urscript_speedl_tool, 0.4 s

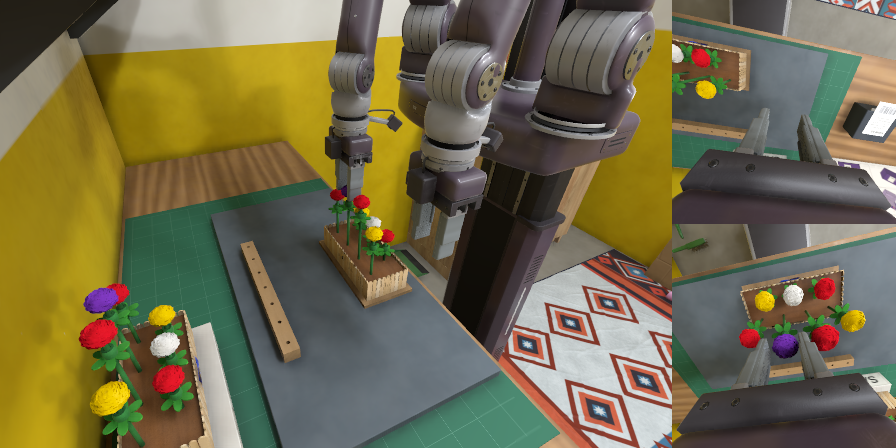R 26 348 635, 0 100 0, 42 0 -91, 41. L 140 305 404, 1 100 1, 42 0 -91, 41. Base. Camera 564, 0 57 82, 100 0 0

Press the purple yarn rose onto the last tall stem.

speedl(in_tool([0.001, -0.003, -0.048, -0.01, -0.01, 0.00]), a=5) # right
rq_move(144) # right
speedl(in_tool([0.000, 0.000, 0.000, 0.00, 0.00, 0.00]), a=5) # left
rq_move(144) # left
set_base([0.000, 0.000, 0.000])
